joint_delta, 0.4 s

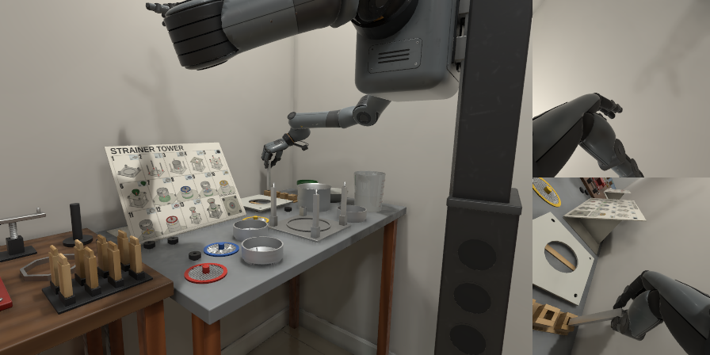R joints 35 35 -9 53 79 -52 -91, 725 -362 152, 48 -6 -87, 42 89 17, 3, tips 16 30 124, 24 54 125, 6 44 69, -13 40 61. L joints 39 58 -28 123 -5 -59 -20, 653 231 631, 81 59 4, -59 81 -7, 96, tips 17 13 122, 29 -106 123, 6 -107 125, -18 -107 121. Torso joints 792. Base. Camera -131 775 312, 60 -79 -15, -80 -60 0

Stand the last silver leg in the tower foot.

R385539484727445514653498t502509498i500493497m500500497r500502496 L499501501502500499500500 B500500500
